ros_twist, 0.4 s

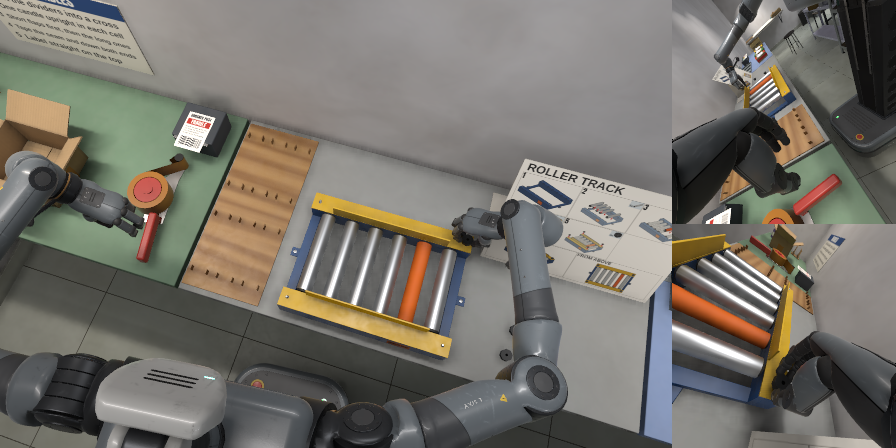R 578 -404 92, 0 -1 -100, 35 94 -1, 20, tips 16 28 123, 25 64 125, 6 64 124, -14 43 56. L 400 382 210, 1 0 -100, 0 100 0, 43, tips 17 -17 124, 26 -76 125, 6 -76 125, -13 -40 66. Base. Camera 121 -177 1221, 35 8 -93, 21 -98 -1

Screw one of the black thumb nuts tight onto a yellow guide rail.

right_twist: {linear: {x: 0.003, y: 0.001, z: -0.011}, angular: {x: 0.00, y: 0.00, z: 0.00}}
right_gripper: {position: 0.005}
right_thumb: {thumb_x: 0.000, thumb_y: 0.000, thumb_z: 0.000}
right_index: {index_x: 0.000, index_y: 0.000, index_z: 0.000}
right_middle: {middle_x: 0.000, middle_y: 0.000, middle_z: 0.000}
right_ring: {ring_x: 0.000, ring_y: 0.000, ring_z: 0.000}
left_twist: {linear: {x: 0.000, y: 0.000, z: 0.000}, angular: {x: 0.00, y: 0.00, z: 0.00}}
left_gripper: {position: 0.043}
left_thumb: {thumb_x: 0.000, thumb_y: 0.000, thumb_z: 0.000}
left_index: {index_x: 0.000, index_y: 0.000, index_z: 0.000}
left_middle: {middle_x: 0.000, middle_y: 0.000, middle_z: 0.000}
left_ring: {ring_x: 0.000, ring_y: 0.000, ring_z: 0.000}
cmd_vel: {linear: {x: 0.000, y: 0.000}, angular: {z: -0.002}}
